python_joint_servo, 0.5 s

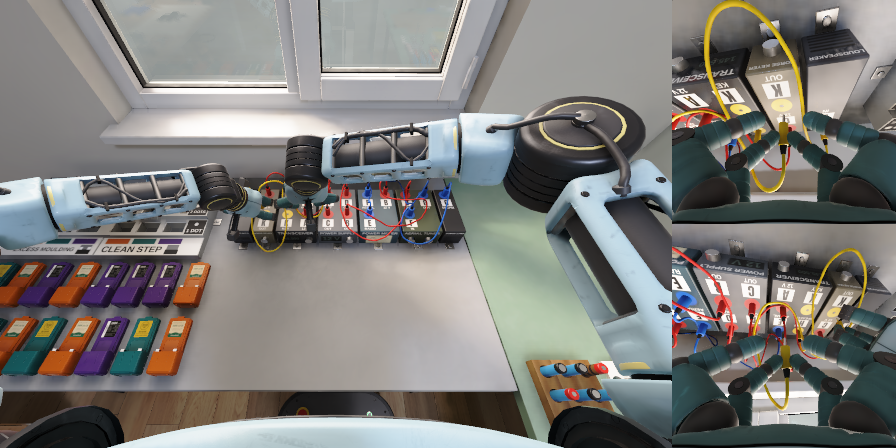R joints 98 6 -108 86 69 -63 -10, 542 73 186, 48 12 -87, -17 98 5, 33, tips 19 -24 109, 19 25 109, -19 14 132, -19 -9 131. L joints 89 49 -113 100 58 -48 -33, 574 209 104, 49 -8 -87, 17 98 1, 32, tips 19 24 109, 19 -24 109, -19 -12 131, -19 11 130. Torso joints 724. Base. Head 0 53. Camera 129 3 636, 60 0 -80, 0 -100 0
right.servo_j([1.703, 0.102, -1.883, 1.508, 1.200, -1.093, -0.170])
right.gripper.move(0.033)
right.move_thumb(0.019, -0.024, 0.109)
right.move_index(0.019, 0.025, 0.109)
right.move_middle(-0.019, 0.014, 0.132)
right.move_ring(-0.019, -0.009, 0.131)
left.servo_j([1.559, 0.857, -1.974, 1.746, 1.006, -0.832, -0.575])
left.gripper.move(0.032)
left.move_thumb(0.019, 0.024, 0.109)
left.move_index(0.019, -0.024, 0.109)
left.move_middle(-0.019, -0.012, 0.131)
left.move_ring(-0.019, 0.011, 0.130)
torso.move(0.724)
base.move(0.000, 0.000, 0.000)
head.move(0.001, 0.925)

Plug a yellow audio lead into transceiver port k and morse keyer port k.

right.servo_j([1.702, 0.086, -1.883, 1.487, 1.200, -1.088, -0.171])
right.gripper.move(0.032)
right.move_index(0.019, 0.024, 0.109)
right.move_middle(-0.020, 0.001, 0.127)
right.move_ring(-0.019, 0.004, 0.126)
left.servo_j([1.552, 0.853, -1.982, 1.739, 0.994, -0.814, -0.562])
left.move_middle(-0.020, 0.000, 0.126)
left.move_ring(-0.019, 0.000, 0.126)
